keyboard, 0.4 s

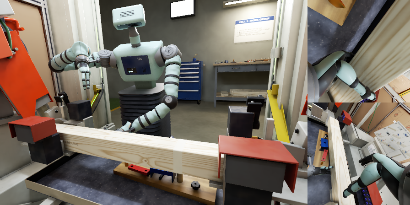R -324 72 761, 0 100 1, 32 1 -95, 81, tips 13 -10 103, 18 89 104, 3 90 105. L -268 328 693, -49 -55 -68, 32 -84 45, 81, tips 12 19 99, 18 -89 102, 4 -90 103. Base. Camera 870, -1 21 98, 100 4 0

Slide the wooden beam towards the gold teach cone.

L> f4 thumb 2 1 0 index 0 -9 -2 middle 0 -9 -2
